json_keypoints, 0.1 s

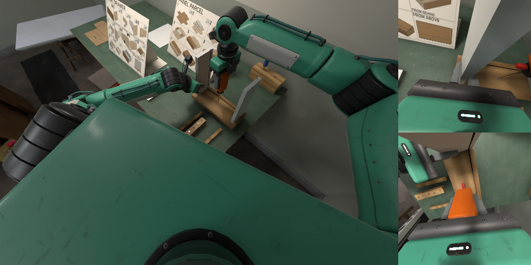R 537 155 195, 0 -1 -100, 93 -37 1, 42. L 568 269 100, 73 -24 -64, -30 -96 2, 15. Base. Head 28 65. Camera 108 31 618, 37 20 -91, 48 -88 0
{"right": {"points": [536.5, 156.0, 315.4, 508.2, 166.6, 195.3, 565.6, 143.5, 195.6]}, "left": {"points": [480.9, 298.0, 177.3, 563.0, 252.6, 100.5, 573.3, 286.0, 99.8]}, "base": [0.0, 0.0, 0.000], "head": [0.495, 1.130]}

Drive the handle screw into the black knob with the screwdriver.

{"right": {"points": [536.5, 155.8, 311.0, 512.6, 164.5, 190.9, 561.1, 144.9, 191.2]}, "left": {"points": [480.6, 299.8, 178.6, 564.6, 259.3, 102.4, 570.7, 278.8, 101.5]}, "head": [0.498, 1.128]}
